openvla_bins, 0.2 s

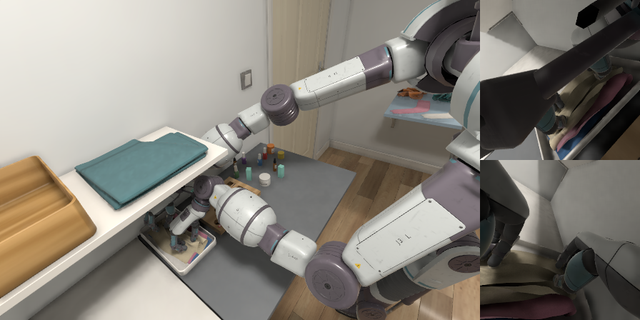R -324 273 931, -10 88 47, -87 15 -47, 16, tips 22 41 152, 30 77 154, 6 79 154. L -198 309 855, 7 83 55, 83 -35 44, 19, tips 22 -40 152, 30 -78 154, 6 -80 154. Base. Camera 755, -9 -82 -57

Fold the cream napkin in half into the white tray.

128 128 128 128 128 128 10 129 134 127 128 124 127 128 126 128 128 128 128 128 128 128 0 130 111 123 128 138 125 128 133 126 128 128 128
